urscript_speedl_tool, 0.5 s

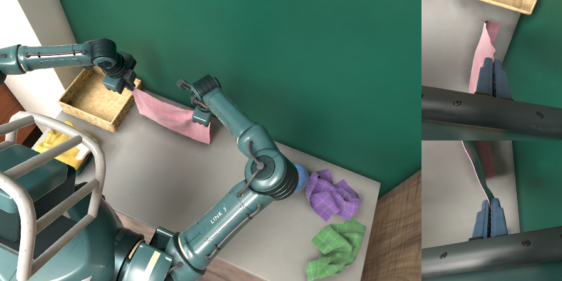R 33 893 580, 6 96 26, 36 -27 89, 2. L -215 891 682, 15 96 24, 36 -28 89, 2. Base. Camera 1911, 4 88 48, 100 -5 0

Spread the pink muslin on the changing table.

speedl(in_tool([-0.003, -0.141, 0.075, -0.09, 0.00, 0.00]), a=5) # right
rq_move(255) # right
speedl(in_tool([0.004, -0.142, 0.075, -0.09, 0.00, 0.00]), a=5) # left
rq_move(255) # left
set_base([0.000, 0.000, 0.000])
